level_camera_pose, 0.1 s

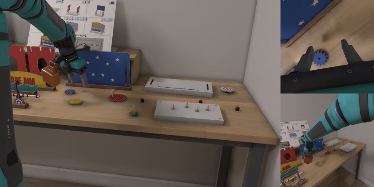R -258 384 1112, 18 95 26, 82 0 -57, 64. Camera 1210, 1 36 93, 100 -2 0
R435596528518595526582500443064

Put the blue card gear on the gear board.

R428596526511596525591500459064
